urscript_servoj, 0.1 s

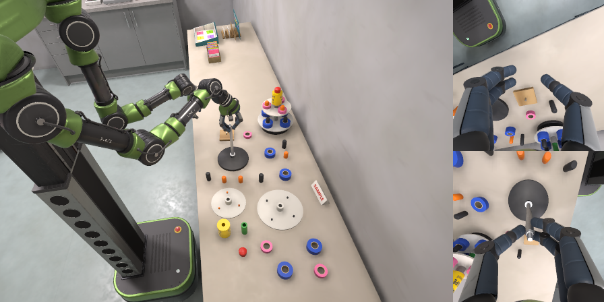R joints -43 30 75 -25 -74 -139, 562 163 218, -1 0 -100, -100 -4 1, 5, tips 0 -13 143, 12 12 146, -12 7 145. L joints 23 -9 111 -25 -70 -140, 407 411 133, 0 0 -100, 47 88 0, 40, tips 0 29 145, 12 -28 146, -12 -28 146. Torso joints 809. Base. Camera 486 -746 1044, 3 68 -73, 99 -13 -7
servoj([-0.7464, 0.5199, 1.3035, -0.4447, -1.2921, -2.4323]) # right
rq_move(244) # right
set_thumb([0.000, -0.013, 0.143]) # right
set_index([0.012, 0.012, 0.146]) # right
set_middle([-0.012, 0.007, 0.145]) # right
servoj([0.4099, -0.1650, 1.9409, -0.4367, -1.2274, -2.4393]) # left
rq_move(174) # left
set_thumb([0.000, 0.029, 0.145]) # left
set_index([0.012, -0.028, 0.146]) # left
set_middle([-0.012, -0.028, 0.146]) # left
set_torso([0.809])
set_base([0.000, 0.000, 0.0000])

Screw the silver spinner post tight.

servoj([-0.6979, 0.4773, 1.3707, -0.1581, -1.1661, -2.9024]) # right
rq_move(248) # right
set_thumb([0.000, -0.011, 0.143]) # right
set_index([0.012, 0.009, 0.145]) # right
set_middle([-0.012, 0.005, 0.145]) # right
servoj([0.4103, -0.1645, 1.9397, -0.4368, -1.2268, -2.4395]) # left
rq_move(173) # left
set_thumb([0.000, 0.030, 0.145]) # left
set_index([0.012, -0.028, 0.147]) # left
set_middle([-0.012, -0.028, 0.147]) # left
set_base([0.000, 0.000, 0.0001])
